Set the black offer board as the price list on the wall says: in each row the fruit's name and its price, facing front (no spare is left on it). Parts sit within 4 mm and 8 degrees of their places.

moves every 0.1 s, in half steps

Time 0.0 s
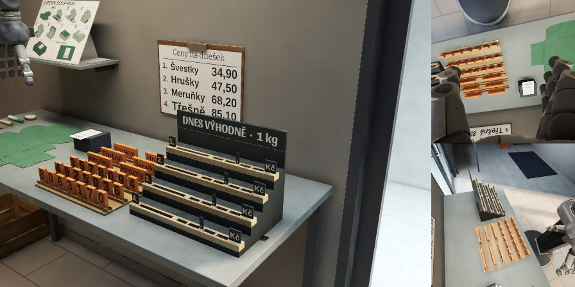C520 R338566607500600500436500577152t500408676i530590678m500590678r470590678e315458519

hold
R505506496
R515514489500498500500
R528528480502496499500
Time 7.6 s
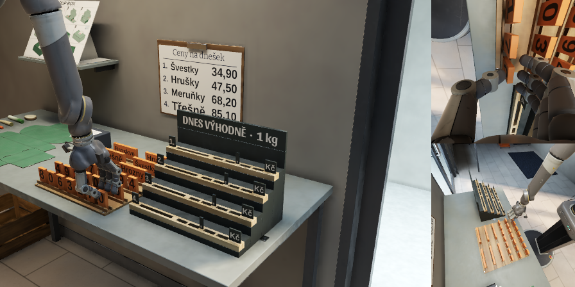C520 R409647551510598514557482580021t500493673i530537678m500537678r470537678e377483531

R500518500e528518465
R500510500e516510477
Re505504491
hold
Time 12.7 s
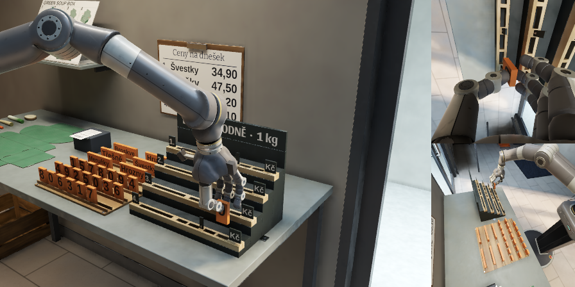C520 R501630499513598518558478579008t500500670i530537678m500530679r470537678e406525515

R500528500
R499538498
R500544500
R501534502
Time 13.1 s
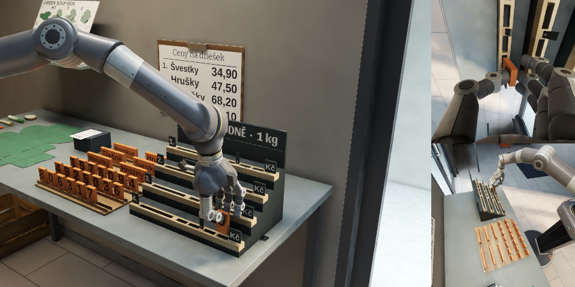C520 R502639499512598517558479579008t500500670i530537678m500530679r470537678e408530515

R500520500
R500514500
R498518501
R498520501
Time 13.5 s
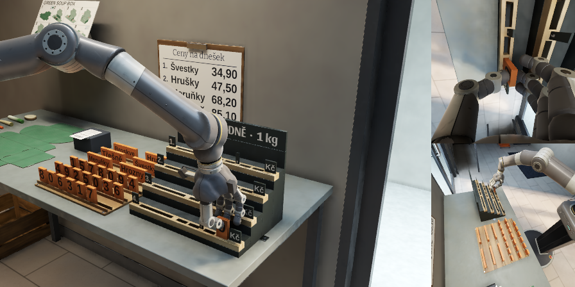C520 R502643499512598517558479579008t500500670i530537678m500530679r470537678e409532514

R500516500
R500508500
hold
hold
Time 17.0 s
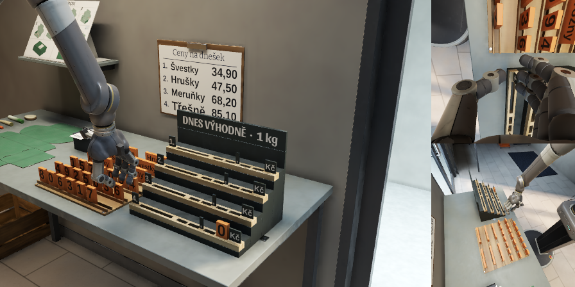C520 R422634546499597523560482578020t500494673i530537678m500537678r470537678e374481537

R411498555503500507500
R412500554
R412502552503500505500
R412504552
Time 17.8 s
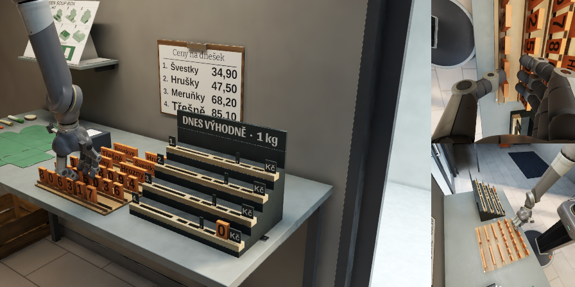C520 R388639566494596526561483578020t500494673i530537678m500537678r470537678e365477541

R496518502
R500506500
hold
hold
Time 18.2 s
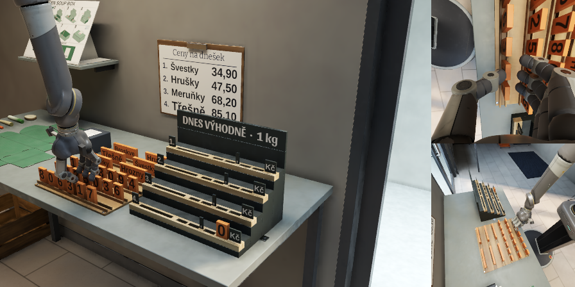C520 R388640566494596526561483578020t500494673i530537678m500537678r470537678e368478541

R502512499e511510504
R502524499
R500528500
R499528498
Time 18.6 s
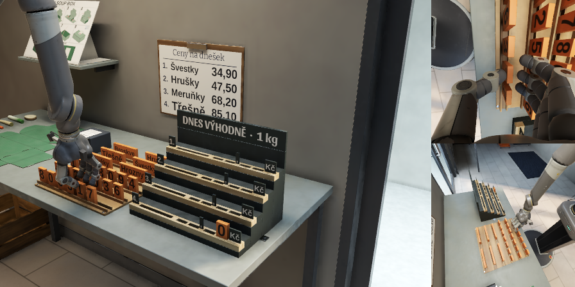C520 R388645566493596526561483578020t500494673i530537678m500537678r470537678e372481541

R499524498
R500516500
R500508500
R500502500
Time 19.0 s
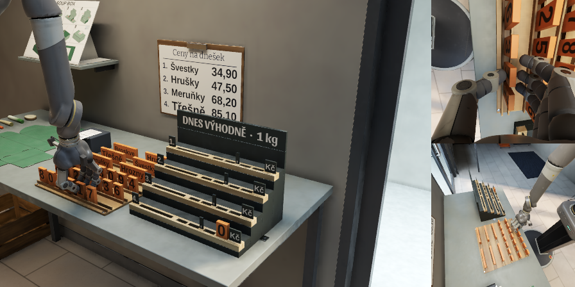C520 R388649566494596526561483578020t500494673i530537678m500537678r470537678e376485540

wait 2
Rt500506497m500498501
hold
Rt500506497
Rt500503498m500497500
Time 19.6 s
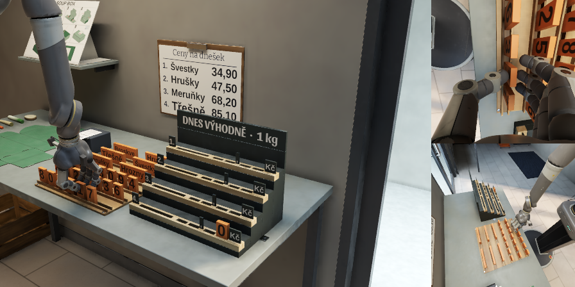C520 R388648566494596526561483578013t500499671i530537678m500535679r470537678e376485540

Rm500497500
Rm500497500
Rm500497500
Rm500497500
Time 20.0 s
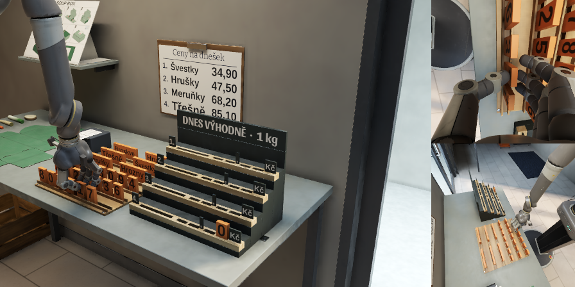C520 R388648566494596526561483578010t500500670i530537678m500533679r470537678e376485540

Rm500496500
hold
Rm500495499
hold
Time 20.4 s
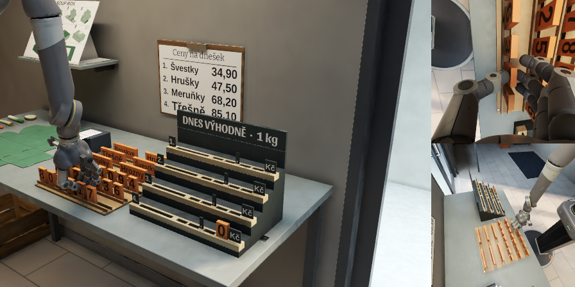C520 R388648566494596526561483578008t500499670i530537678m500531679r470537678e376485540

R500498500
R500484500m500495499
R500466500
R498442501
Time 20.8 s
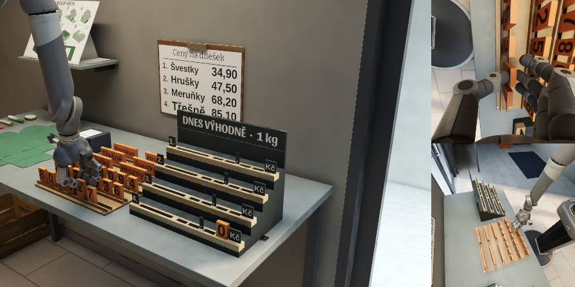C520 R388646566494596526561483578008t500499670i530537678m500530679r470537678e372482540

R504424498
R517422490500500500500
R536428477
R557438467
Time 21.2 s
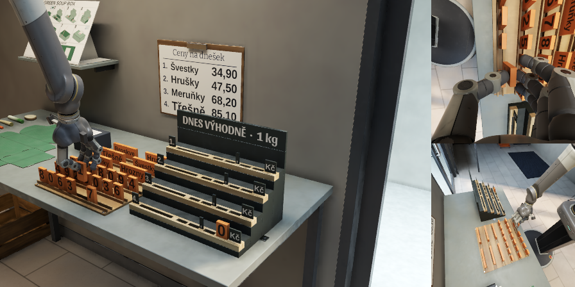C520 R392628564494596527561482578008t500499670i530537678m500530679r470537678e357471539

R571446458
R578450455500500500500
R581454451
R583464451
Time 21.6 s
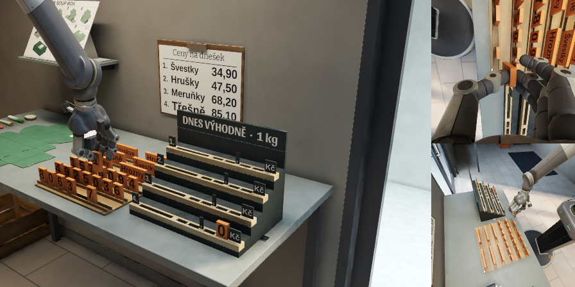C520 R406618556494596527561482577008t500499670i530537678m500530679r470537678e355469534

R586478452502500499500
R587492451e547526498
R587502449
R587508449
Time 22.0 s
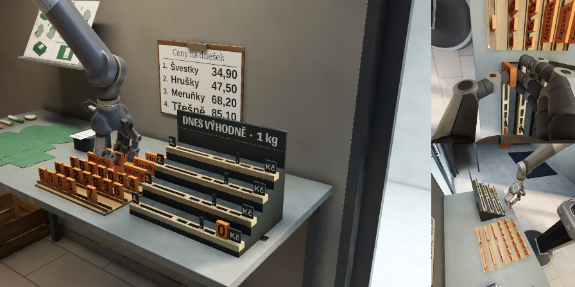C520 R428614543494596528560481577008t500499670i530537678m500530679r470537678e366475533

R588510448501502497500
R588510448
R588510448
R587510449
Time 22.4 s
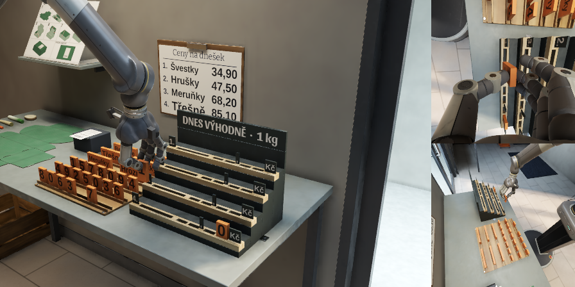C520 R447616531495596528561481577008t500499670i530537678m500530679r470537678e379484529

R587510449501500497500
R587510449
R588510448501502497500e554560475
R587510449e552566474
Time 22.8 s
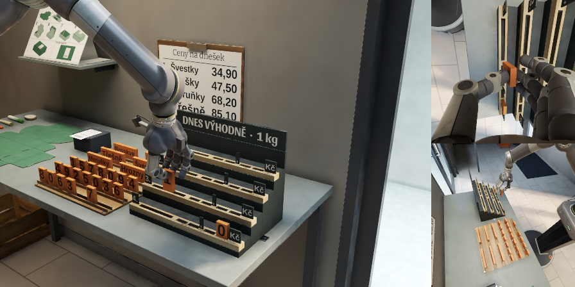C520 R467618520495596529561480577008t500499670i530537678m500530679r470537678e392497524

R587510449501500497500e550572466
R587512449e548578460
R585514450e544584457
R569526459501502497500e539584460
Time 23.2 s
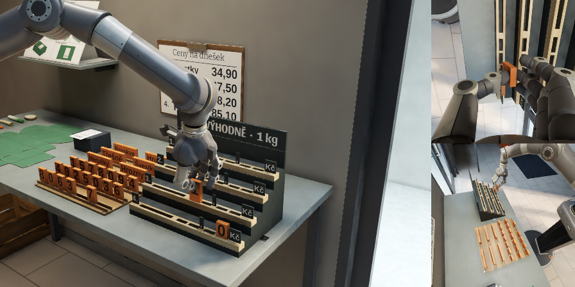C520 R486621508495596529561480577008t500499670i530537678m500530679r470537678e403515515

R551542472
R526558486
R509568496
R501558502
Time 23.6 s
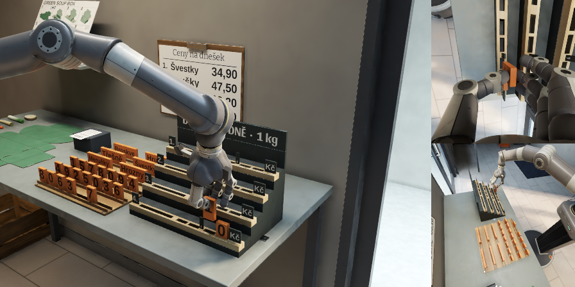C520 R493633504496595530561479576008t500499670i530537678m500530679r470537678e408530510

R501542502
R501520502
R500506500
R500498500
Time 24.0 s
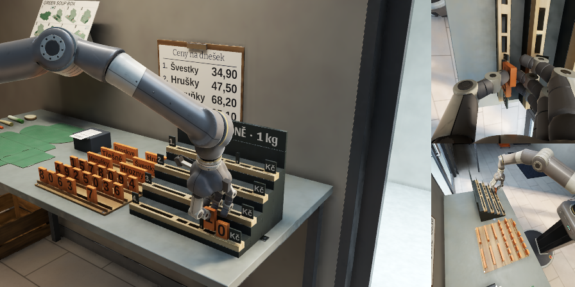C520 R493639505496595530561479576008t500499670i530537678m500530679r470537678e409534509

hold
hold
R499506503
R496512506
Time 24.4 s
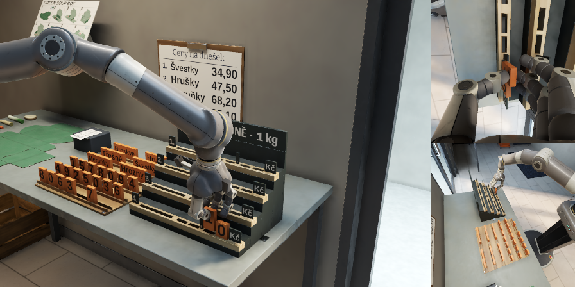C520 R493640505497595530561478576008t500499670i530537678m500530679r470537678e409534510

R497514503
R500514500499500498500
R500518500
R498518501
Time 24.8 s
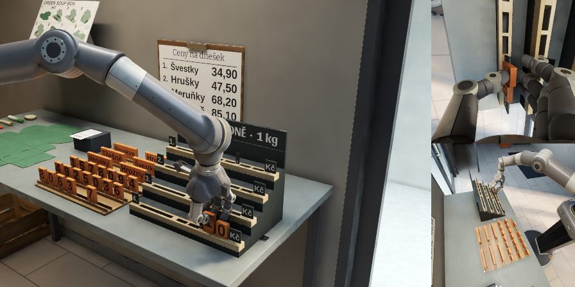C520 R493643505497596529561478576008t500499670i530537678m500530679r470537678e409535510

R500518500
R500516500
R498510501
hold
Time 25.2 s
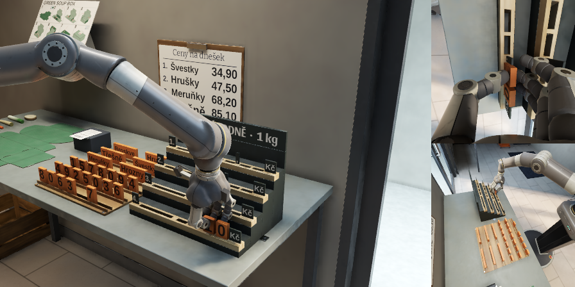C520 R493646505497596529561478576008t500499670i530537678m500530679r470537678e409537510

hold
hold
Rt500494504m500503500
Rt500493504
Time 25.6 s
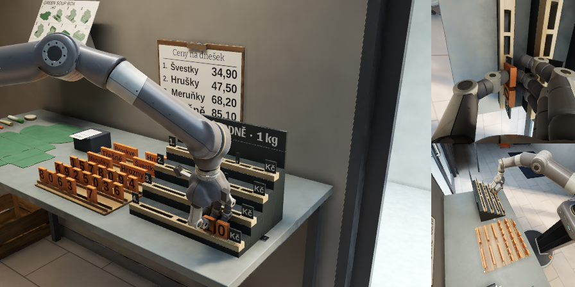C520 R493646505497596529561478576011t500497671i530537678m500531679r470537678e409537510

hold
Rt500495502m500502500
Rt500499501m500502500
Rt500500499
Rt500501499m500502499
hold
Rm500502500
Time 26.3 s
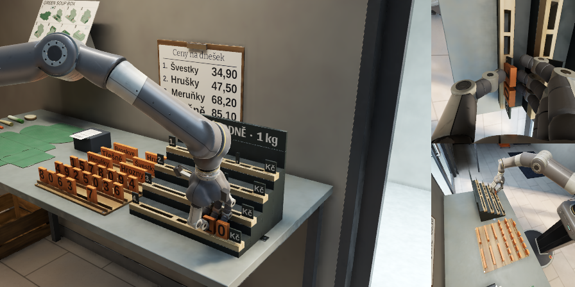C520 R493646505497596529561478576019t500493673i530537678m500535678r470537678e409537510

Rm500502500
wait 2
R500484500
R496468502
R483462515
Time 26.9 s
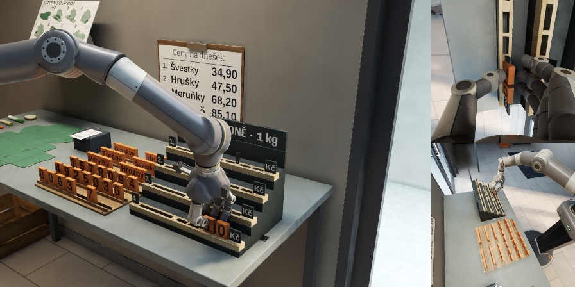C520 R493643505497596529561478576020t500493673i530537678m500536678r470537678e409534510

R464464528
R445468543497500499500e474416548
R429474555
R423480562497500499500
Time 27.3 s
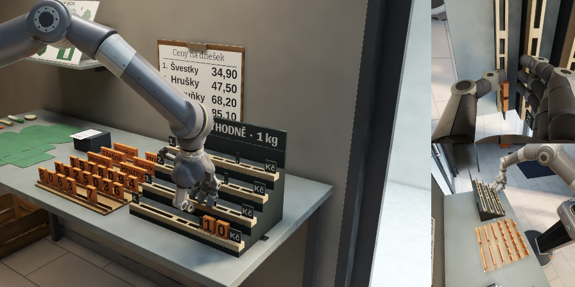C520 R481636514499596529561478576020t500493673i530537678m500536678r470537678e403516519

R422484560497500499500
R421488558497500499500
R422488560495498498500
R421490563e453444546
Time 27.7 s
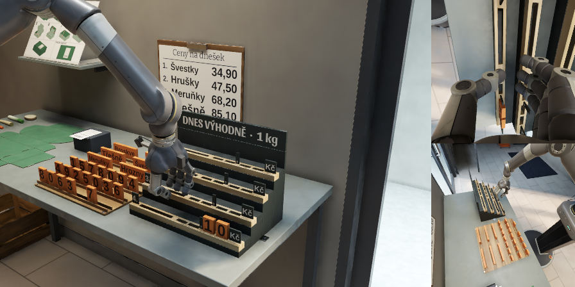C520 R464633528501597526560479577020t500493673i530537678m500536678r470537678e393499528

R421490563497500499500e452450544
R422490560497500497500
R423490558495500498500
R422490560495498498500
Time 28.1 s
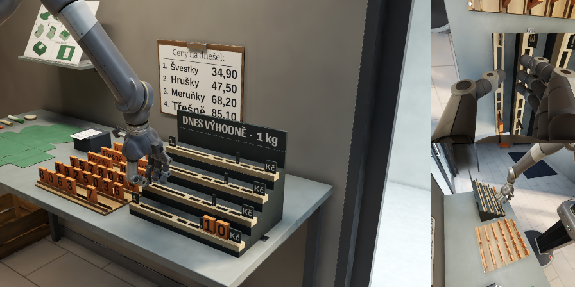C520 R446631541503597523560479577020t500493673i530537678m500536678r470537678e381488536

R421492563495498498500
R420494561497500497500
R422494560497500497500
R424496559497500497500
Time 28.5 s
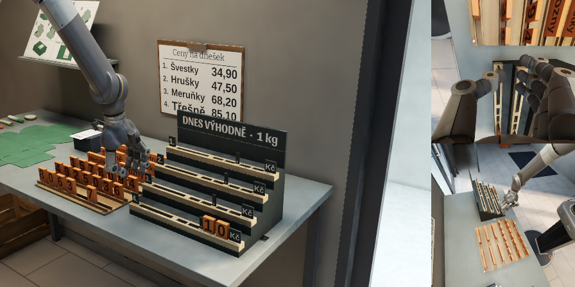C520 R431629553506598520559480578020t500493673i530537678m500536678r470537678e369480542

R423500562496500500500
R421502563496500500500e451482536
R420504561497498497500e450484534
R422506560497498497500
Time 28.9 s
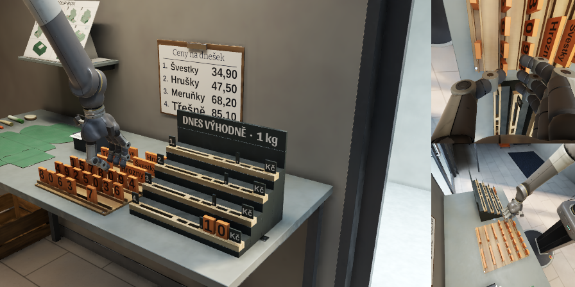C520 R412629568508598517558482579020t500493673i530537678m500536678r470537678e358475549

R422508560497500497500
R422514560
R424518559497500499500
R435526550
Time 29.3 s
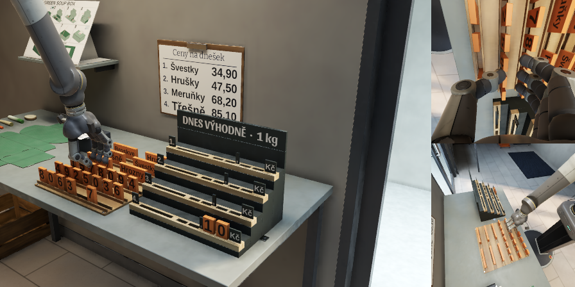C520 R396632580510598515558482579020t500493673i530537678m500536678r470537678e349474556

R449532541
R471532522500500500500
R490530507
R498518501
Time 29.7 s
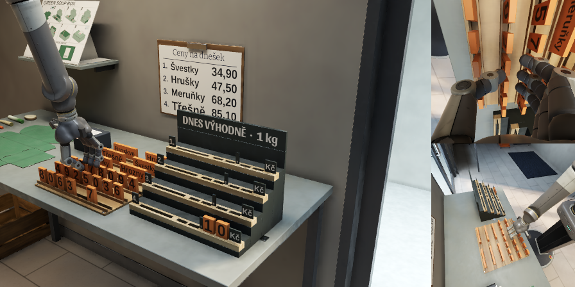C520 R387639587510599514558483580020t500493673i530537678m500536678r470537678e353478560

hold
hold
hold
hold
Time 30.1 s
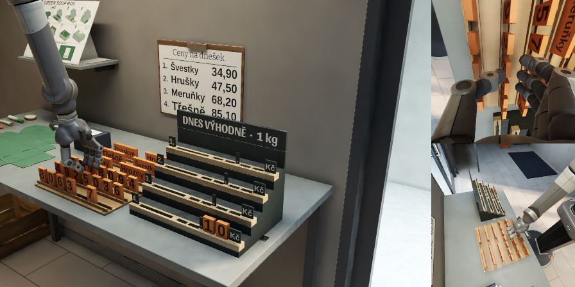C520 R387640587510598514558483579020t500493673i530537678m500536678r470537678e354478559

R500512500
R500524500502498499500
R500528500
R502528499
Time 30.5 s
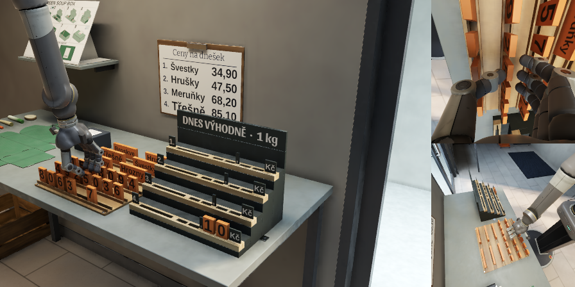C520 R387645587510598515558482580020t500493673i530537678m500536678r470537678e362481556

R500524500
R500516500
R500508500
hold
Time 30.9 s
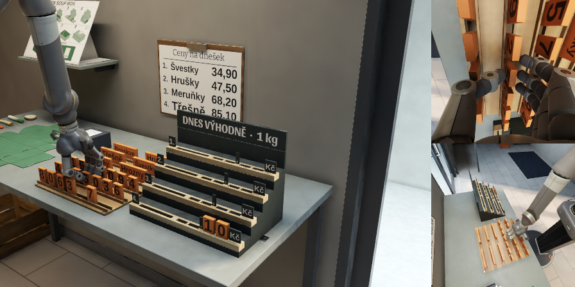C520 R387648587510598515557482580020t500493673i530537678m500536678r470537678e369485554

hold
Rt500507497m500498501
hold
Rt500506497
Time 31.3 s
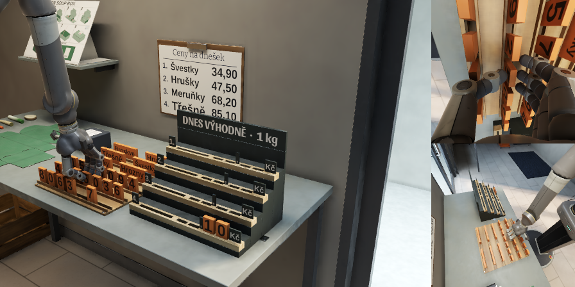C520 R387648587510598515557482580017t500495672i530537678m500536679r470537678e369485554

Rm500496500
hold
Rt500501499m500496500
Rt500501499m500496499
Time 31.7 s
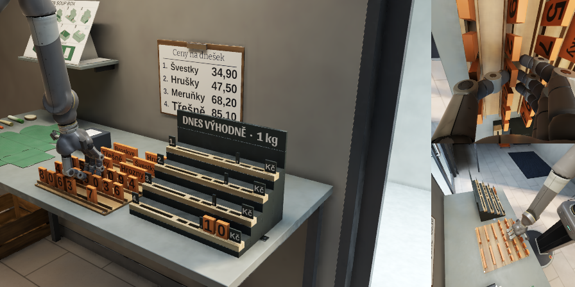C520 R387648587510598515557482580010t500499670i530537678m500532679r470537678e369485554

Rm500496499
Rm500495499
Rt500501499
hold
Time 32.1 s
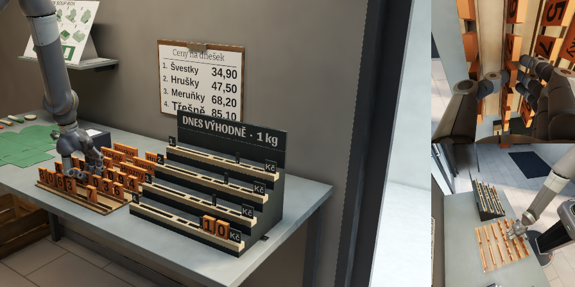C520 R387648587510598515557482580008t500499670i530537678m500530679r470537678e369485554

Rt500502499m500496499
R500498500t500503500
R500484500
R500468500
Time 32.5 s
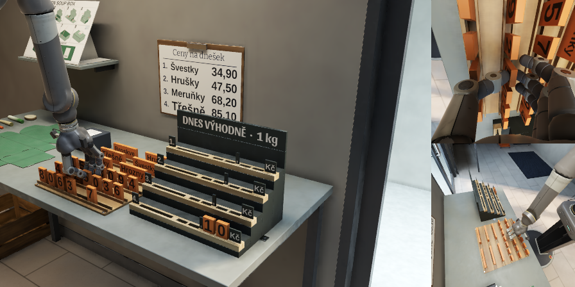C520 R387646587510598515557482580008t500500670i530537678m500530679r470537678e367484555

R500454500
R500446500
R503442497
R512444488e437468496
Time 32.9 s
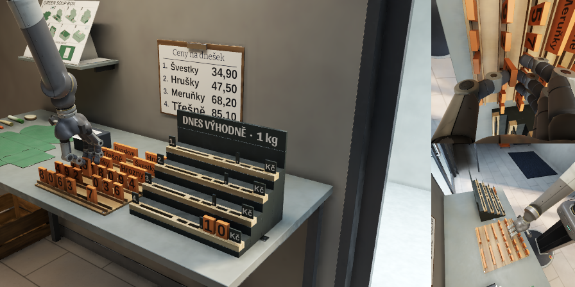C520 R387634587510598515557481580008t500500670i530537678m500531679r470537678e350475558

R528450476e461474483
R550462461e489484476
R565476450
R574488441
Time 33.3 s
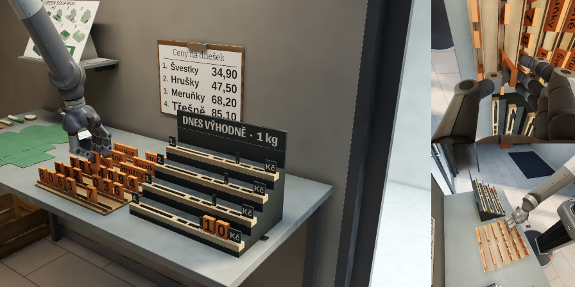C520 R399626578510598515557482580008t500500670i530537678m500531679r470537678e347471552

R580496439
R580500439501500497500
R579502437
R579500437
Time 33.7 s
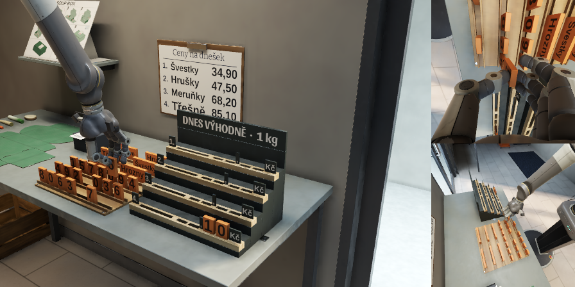C520 R417626564511598516557481580008t500500670i530537678m500531679r470537678e357474546

R580500439e544518482
R579502437501502497500e544520482
R579500437
R579500437
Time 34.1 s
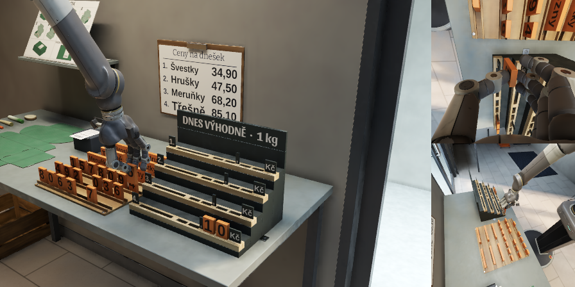C520 R435626550512598516558480579008t500500670i530537678m500531679r470537678e367478541

R578500440502500499500
R578500440
R579500437501500497500
R579502437
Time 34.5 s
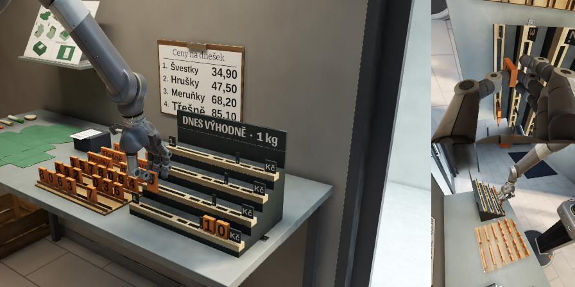C520 R452627536512598517557479579008t500500670i530537678m500531679r470537678e378484535

R580502439e545538477
R580500439e545540477
R578502440501500497500e545542473
R577508438e546548470
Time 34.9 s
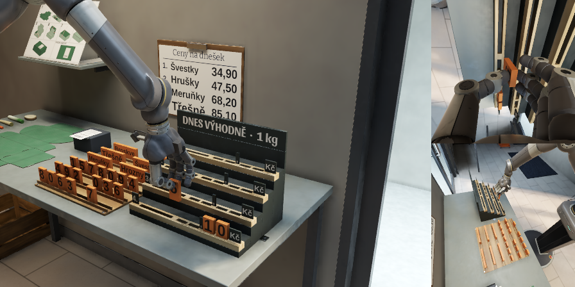C520 R470627523513598518557478579008t500500670i530537678m500531679r470537678e388493530

R572520440
R559534455
R539544471
R517542485
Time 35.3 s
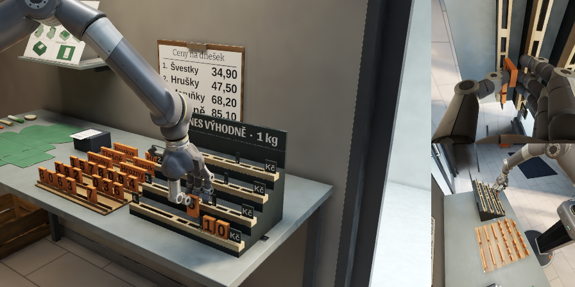C520 R481634514512598518557478579008t500500670i530537678m500531679r470537678e397506524

R503532497
R498516501
R499504503
hold
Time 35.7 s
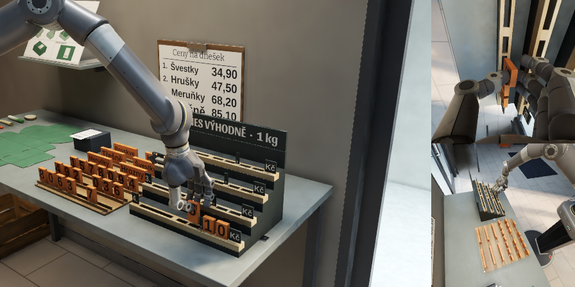C520 R481638513513598518557478579008t500500670i530537678m500531679r470537678e399508523

hold
hold
R502508499499500503500
R504514500497500503500
R504518500497500503500
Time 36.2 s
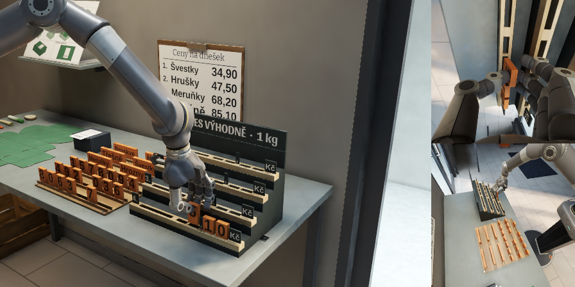C520 R482640513512598517557479579008t500500670i530537678m500531679r470537678e400510524

R500516500
R499516498
R499518498
R500518500
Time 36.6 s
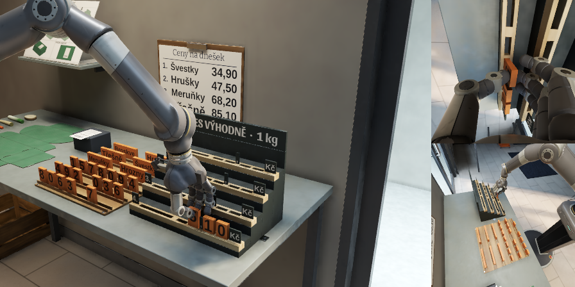C520 R482643513511598516558481579007t500500670i530537678m500531679r470537678e401513524

R500516500
R500508500
hold
hold
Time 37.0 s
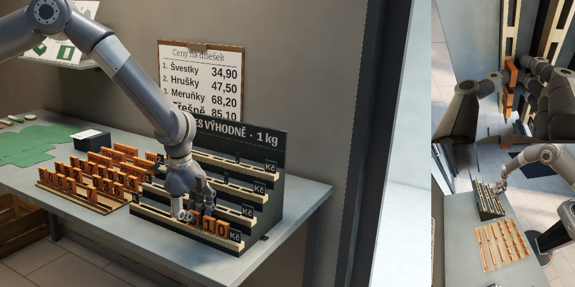C520 R482646513511598516558481579007t500500670i530537678m500531679r470537678e402514523

hold
Rt500494503m500503500
hold
Rt500493504
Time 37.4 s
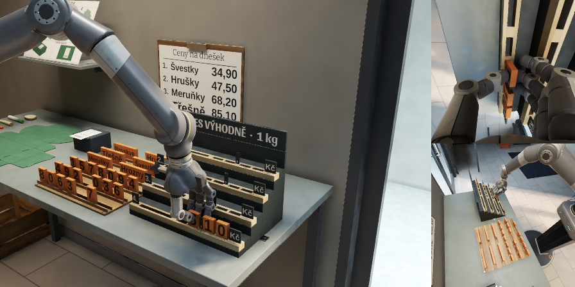C520 R482646513511598516558480579012t500497672i530537678m500533679r470537678e402514523

Rt500496502m500503500
Rt500498501
Rt500500499
Rt500500499m500502499
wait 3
